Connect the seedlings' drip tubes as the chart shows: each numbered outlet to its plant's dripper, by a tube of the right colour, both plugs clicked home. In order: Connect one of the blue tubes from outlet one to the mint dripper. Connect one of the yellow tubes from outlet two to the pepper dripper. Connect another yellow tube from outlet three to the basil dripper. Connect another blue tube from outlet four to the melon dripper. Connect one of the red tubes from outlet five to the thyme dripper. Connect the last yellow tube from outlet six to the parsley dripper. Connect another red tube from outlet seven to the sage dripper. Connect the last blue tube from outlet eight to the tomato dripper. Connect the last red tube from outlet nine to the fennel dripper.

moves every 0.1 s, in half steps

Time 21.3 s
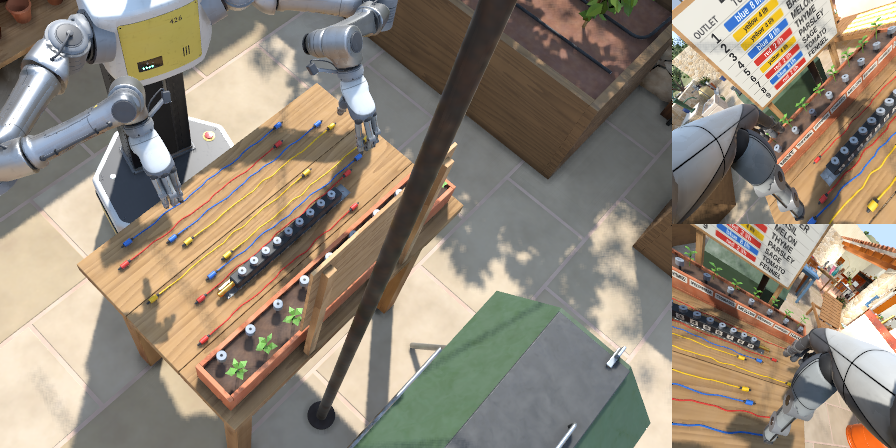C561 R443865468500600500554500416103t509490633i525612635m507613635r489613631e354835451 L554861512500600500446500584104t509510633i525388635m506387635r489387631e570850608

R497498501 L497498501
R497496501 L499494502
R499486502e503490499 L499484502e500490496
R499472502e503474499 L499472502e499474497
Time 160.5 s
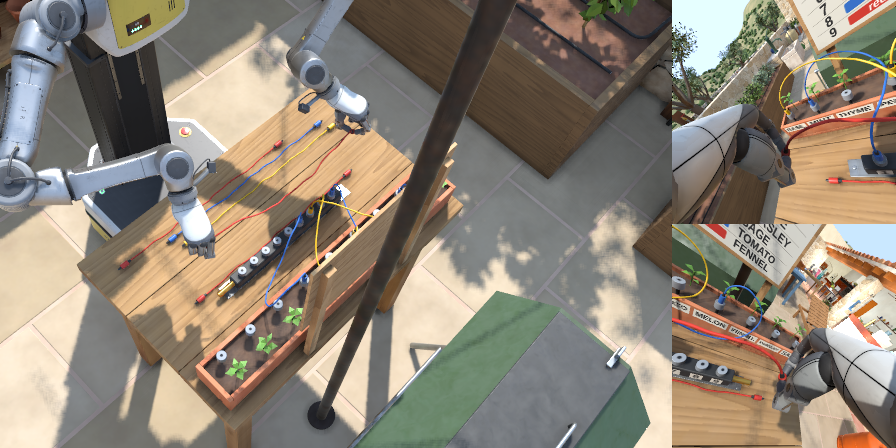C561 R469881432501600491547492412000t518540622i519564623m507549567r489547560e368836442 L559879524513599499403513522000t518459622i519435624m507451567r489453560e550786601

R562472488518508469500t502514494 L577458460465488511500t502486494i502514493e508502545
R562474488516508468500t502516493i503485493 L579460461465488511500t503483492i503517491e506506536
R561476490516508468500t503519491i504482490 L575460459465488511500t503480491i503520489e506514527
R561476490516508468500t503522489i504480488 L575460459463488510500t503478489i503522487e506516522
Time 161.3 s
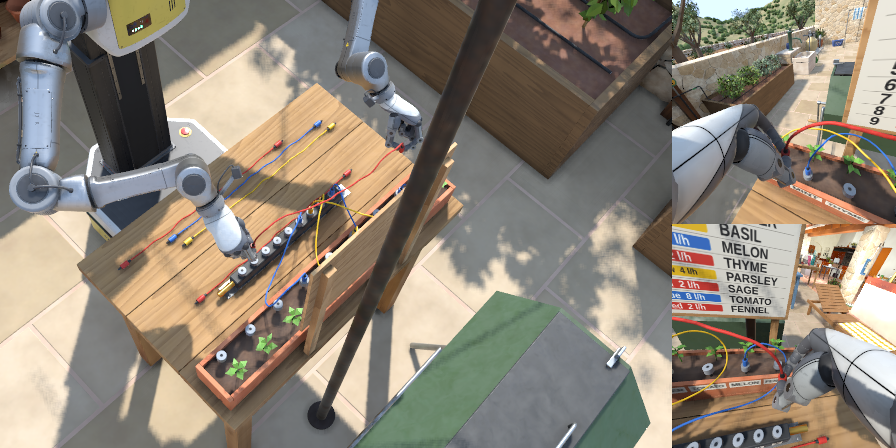C561 R498875433542590513533499406000t518541622i519564623m507549567r489547560e379845445 L587866502502589455400503501000t518459622i518436624m507451567r489453560e552790610

R548546565506504485500t504526486 L488530442484496502500t504473486e500546452
R545556577505502489500t503525487i505477486 L475542439488496501500t504473486e496552444
R544560583504502491500t503519491i504482491m500500499r500500499 L467546437490496502500t504473486e493554438
R546560584504502491500t502514494i502487494r500501499 L466544439490496502500t504473486e490554439
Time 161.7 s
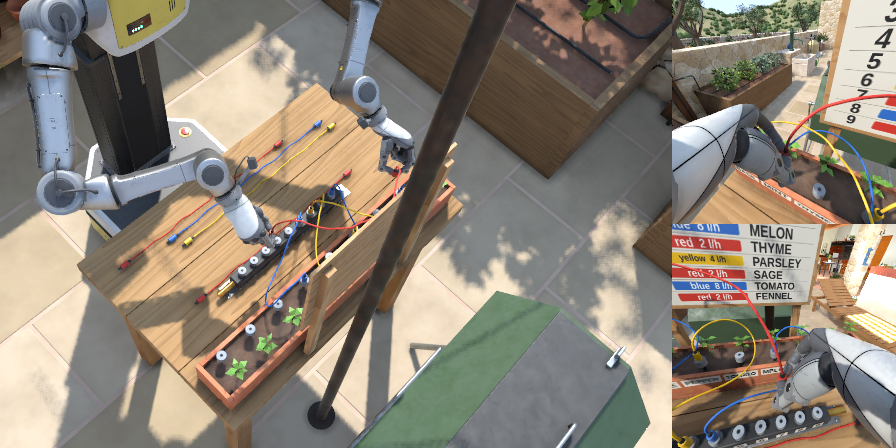C561 R509887450549586516532500405000t518540622i519564623m507549567r489547559e388859453 L582875488501585448400501498000t518459622i518436624m507451567r489453560e552800600

R545560581504502491500t502512495i502489495e527532527 L469544441490496502500t504473486e487556442
R541558575504502491500t502512495e542556549 L470544443490496502500t504473486e483556444
R532556560504502495500t502514494i502487494m500500501r500499501 L475544454491498500500t504473486e484560458
R523554547504502495500t502516493i503485493 L481546470493498501500t504473485e485570474
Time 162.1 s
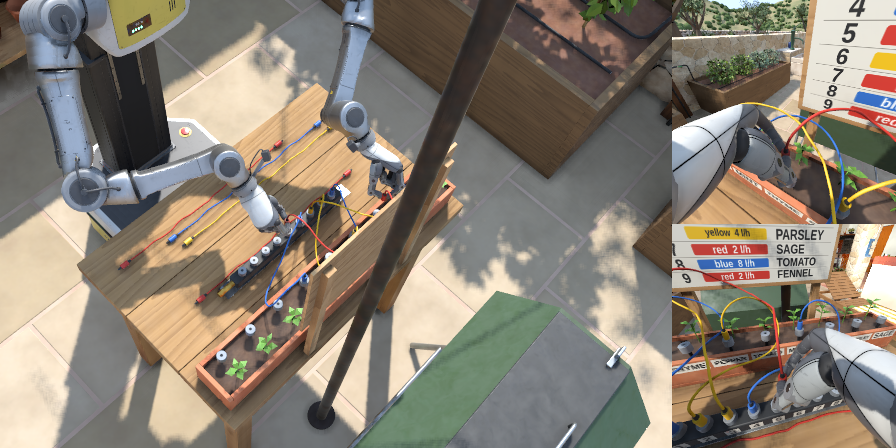C561 R518900464553583518530502405000t518540622i519564623m507549567r489547560e396870463 L577885477501582442400499496000t518459622i518436624m507451567r489453560e549811589

R513548525t502516493 L489544484t504473485e488562484
R502544510t502512495i502489495 L493544495498500499500t504473486e489546486
R497532501t501512496i502487494 L496532500t504475487i505524485
R497520501t501512496 L497520501t503480491i504520490m500500499r500500499
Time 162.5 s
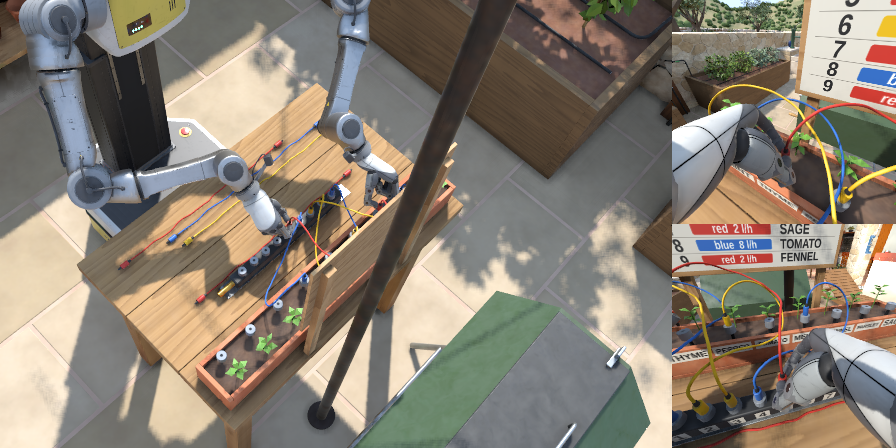C561 R519909466554582519530502405000t518540622i519564623m507549567r489547560e396875468 L576893475501581442400499496000t518459622i519436624m507451567r489453560e547821587

R497510501t501512495 Lt503486493i503514493r500499498
Rt501513495 L498502504t502488495i502512495r500500499
Rt501513495 Li502513494
Rt501513495 Lm500500501
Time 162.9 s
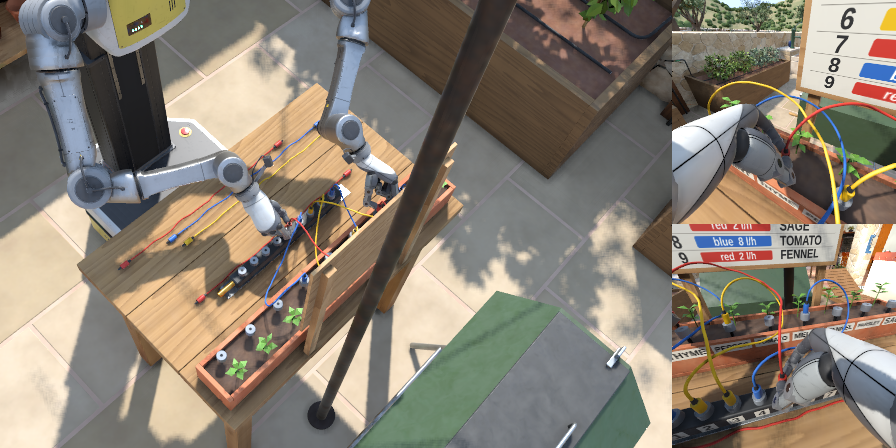C561 R519910466554582519530502405000t518540622i519564624m507549567r489547560e396876468 L576894476501581441400499496000t518459622i518435624m507451566r489453559e547822587

Rt501513495
Rt501513495
Rt501513495 L497496501
R496498498t501513495
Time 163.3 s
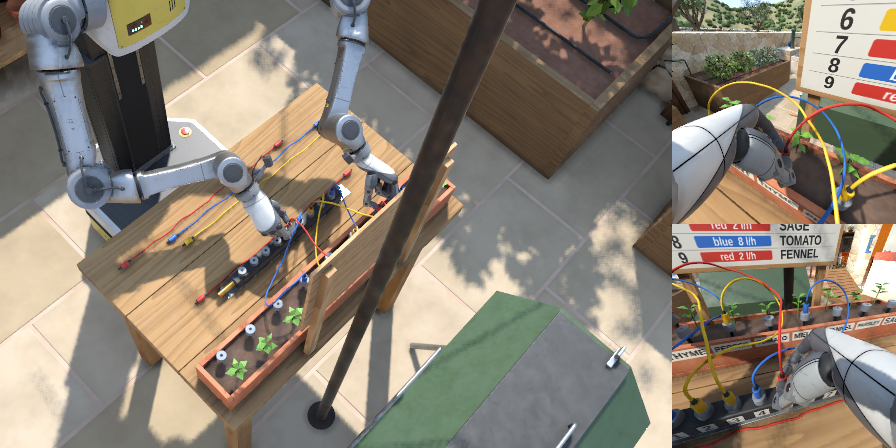C561 R519910466554582519530502405000t518540622i519564624m507549567r489547560e396876468 L576894475501581441400499496000t518459622i518435624m507451567r489453559e547822587

Rt501513495 L497496501
Rt501513495
Rt501513495
Rt501513495
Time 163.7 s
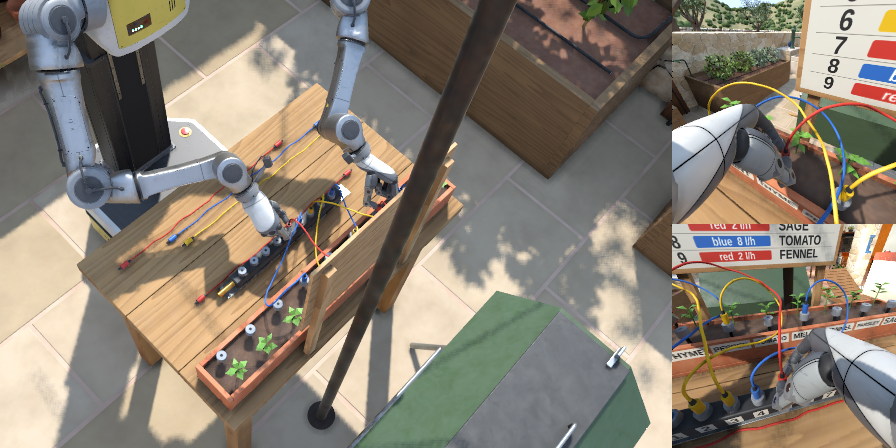C561 R519910466554582519530502405000t518540622i519564624m507549567r489547560e396876468 L576894475501581441400499496000t518459622i518435624m507451567r489453559e547822587

Rt501513495 L498500499
R498502504498500499500t501513495 L498506499498500499500e495520498
R498504504t501513495 L498510499e494530499
R499506502t501513495 L497508501497500501500e495530498
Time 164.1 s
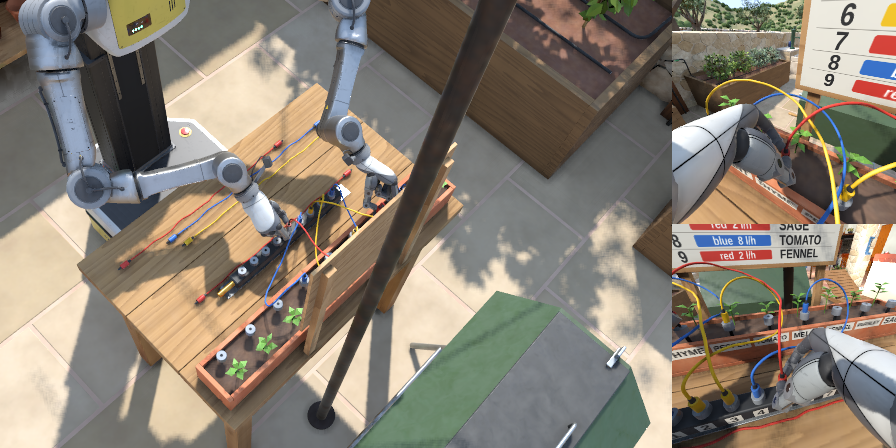C561 R519911466554582518530501405000t518540622i519564624m507549567r489547560e396876468 L576896475501581441400499496000t518459622i518435624m507451567r489453559e547825587

R499506502501500498500t501513495 L497508501e495522498
R499508502t501513495 L497506501
R499506502t501513495 L497506501t503485494i503514494r500500501
Rt501516494i503484492 Lt503483492i503517492
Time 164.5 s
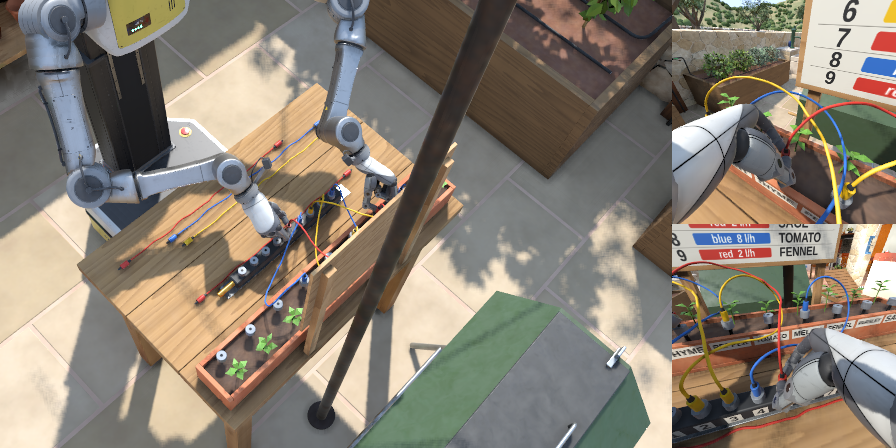C561 R519912466555581518530501405000t518540622i519564623m507549567r489547560e395877469 L576897475501580440400498496000t518459622i519435624m507451567r489453560e546827588

Rt502518492i504481490 Lt503480491i504519490
Rt502521490i504479488 L499504502t503478489i504522488
Rt503524488i505477486 Lt504475487i505524486
Rt503526487i506474484 Lt504473486i506526484
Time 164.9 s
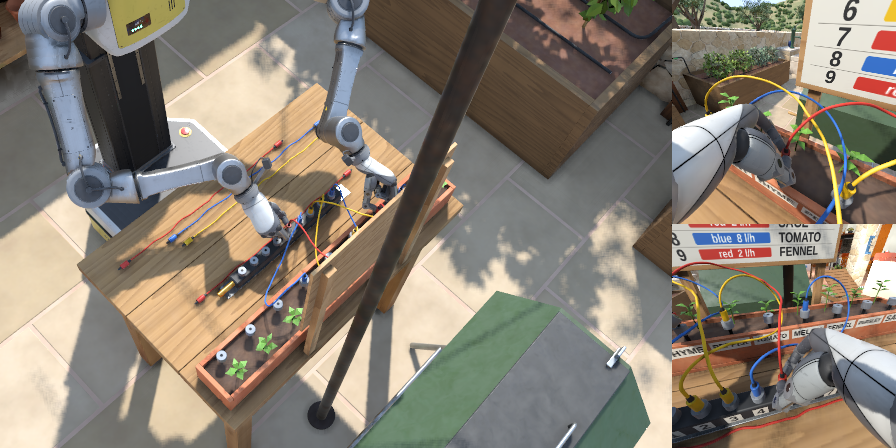C561 R519912466555581518530501405000t518541622i519564623m507549567r489547560e395877469 L576897475501580440400498496000t518459621i519436624m507451567r489453560e546827588

Rt503527486i505473483 Lt504473486
Rt503527486i506473483 Lt504473486
Rt503527486 Lt505473486
R499504502t503527486 L498506499t505473486
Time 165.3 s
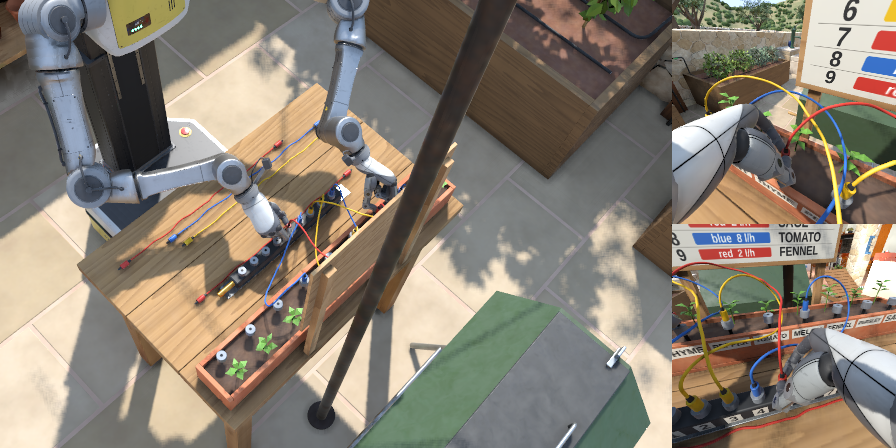C561 R519912466555581518530501405000t518540622i519564623m507549567r489547560e395877469 L576897475501580440400498496000t518459622i518436624m507451567r489453560e546827588

R499508502t503527486 L498508499t505473486
R499510502t503527486 L498510499501500503500t505473486
R501512503t503527486 L498514499t505473486
R501514503t503527486 L498516499t505473486
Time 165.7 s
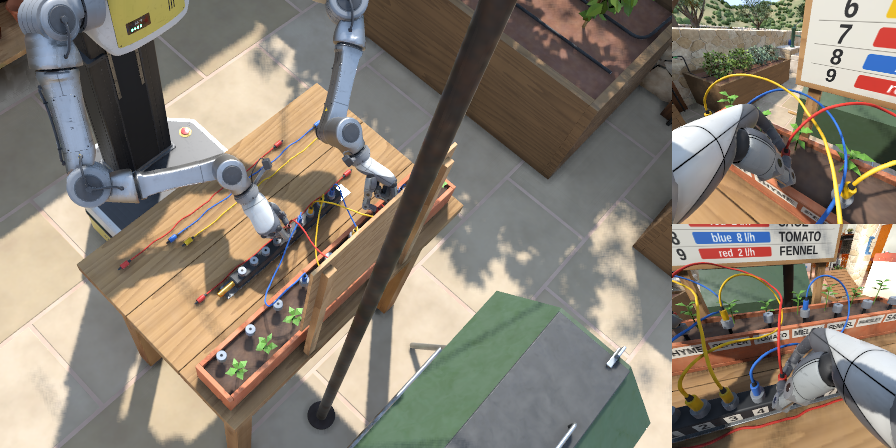C561 R519913466555581518530501405000t518540622i519564623m507549567r489547560e395877470 L576897475500580440400498496000t518459621i518436624m507451567r489453560e546828588

R501518503t503527486 L498518499500500500500t504473486
R501520503t503527486 L499520497t504473486
R501520503501500503500t503527487 L499520497t504473486
Rt503527487 L499518497t504473486
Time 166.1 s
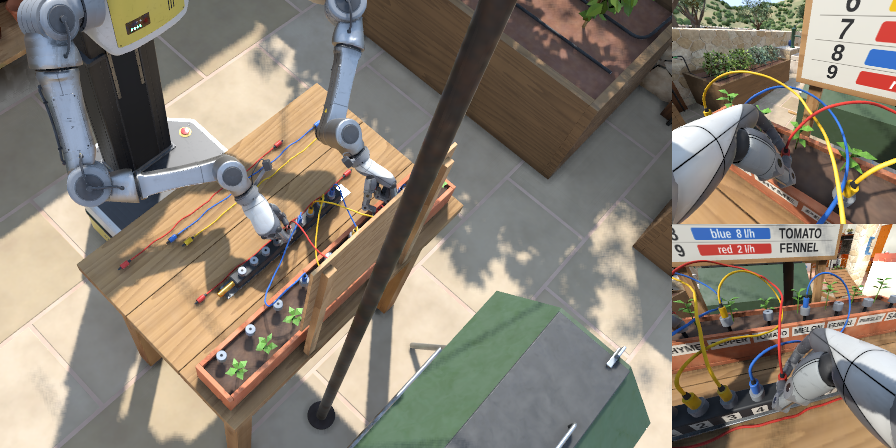C561 R519914466555582518530501405000t518540621i519564623m507549567r489547560e396878470 L576899475501580440400498496000t518459621i519436624m507451567r489453560e545829587

Rt503527487 Lt503473488i506527483
Rt503527487 Lt503473488
Rt503527487 Lt503473487
Rt503527487 Lt503473487
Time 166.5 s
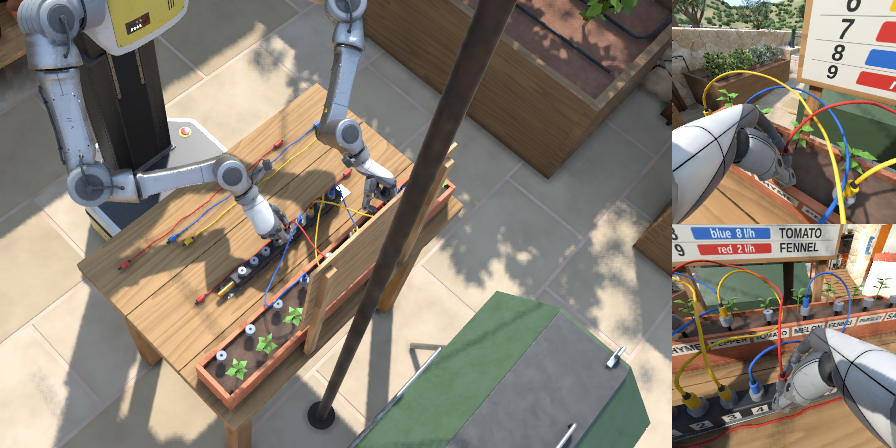C561 R519914466555582518530501405000t518540621i519564623m507549567r489547560e396877470 L576899475501580440400498496000t518459621i519436624m507451567r489453560e545829587

Rt503527487 Lt503473487
Rt503527487 Lt503473487
R499506502t503527487 L498506499t503473487
R499498502t503527487 L498498499t503473487
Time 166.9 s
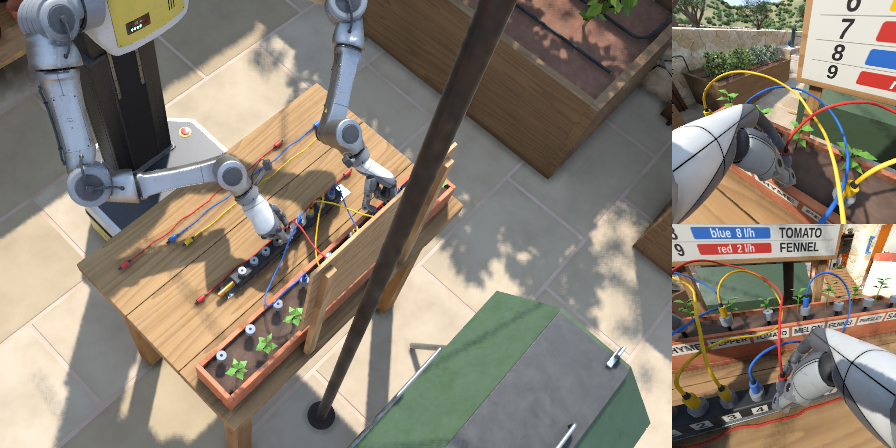C561 R519914466555582518530501405000t518540622i519564623m507549567r489547560e396877470 L576899475500580440400498496000t518459621i519436624m507451567r489453560e545829587

R498494504t503527487 L498494499t503473487
R497490503t503528486 L497490501t503473487
R498496504t503527486 L497496501t503473486
R498504504t503527486 L496504498t503473486
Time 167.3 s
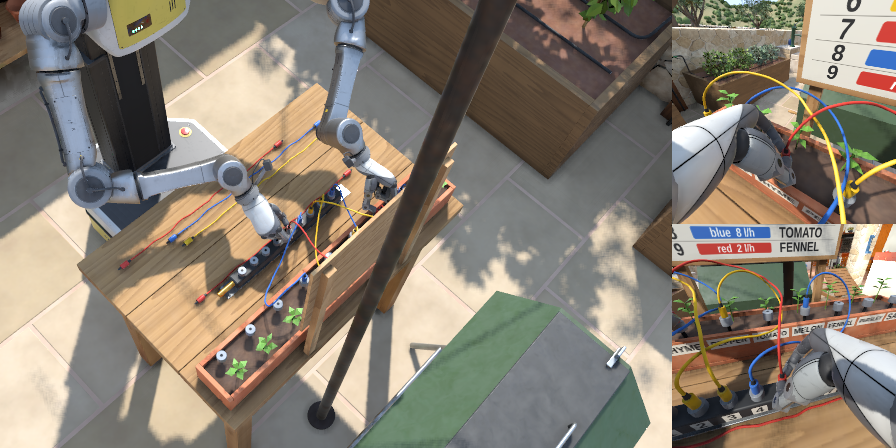C561 R519914466554582518530501405000t518540622i519564623m507549567r489547560e395878470 L576899475500580441400497496000t518459622i519436624m507451567r489453560e546829588

R498506504t503527486 Lt503474487i505525484
Rt503527486 Lt503474487
Rt503527486 Lt503473486i505526483
Rt503527486 L498504499t503473486i505526483
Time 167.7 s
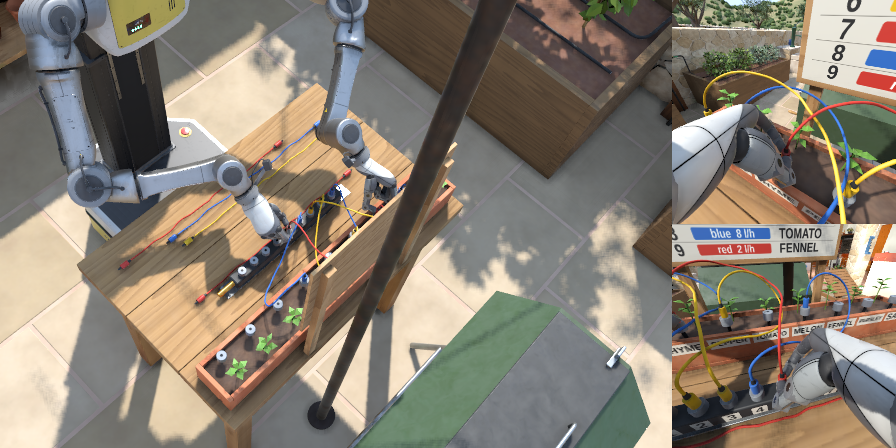C561 R519914466555582518530501405000t518541622i519564623m507549567r489547560e395878470 L576899475501580440400498496000t518459622i519436624m507451567r489453560e546829588

Rt503524489i505477486 Lt503477489i504523486
Rt501510496i502489495 Lt501490496i501511495
Rt500499500i500499500 Lt500501500i501500500
Ri500501500 Li501499500
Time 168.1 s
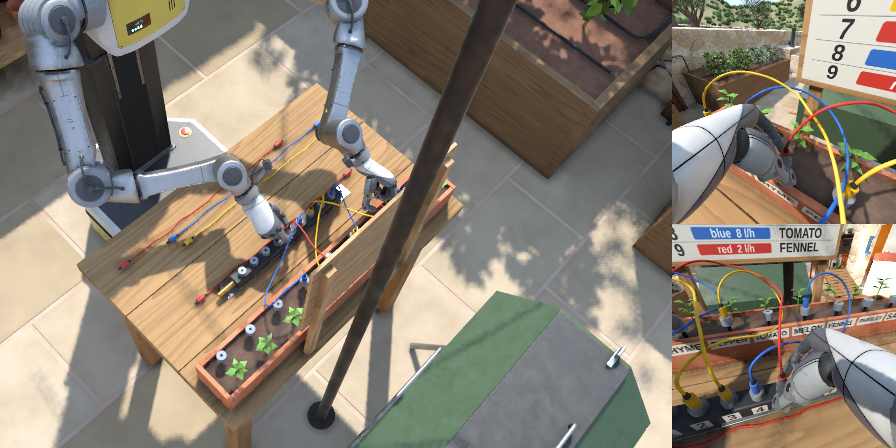C561 R519914466555582518530501405001t518539622i519565624m507549567r489547560e395878470 L576899475500580440400498496001t518460621i519435624m507451567r489453560e546829588

Rt500499500 Lt500501500
Rt500499500i500501500 Li500499500
Rt500498500i500501500 L497500501t499502500i499498500
Rt499493500i499505500m500499503r500499502 Lt499507500i499494499m500501503r500501502
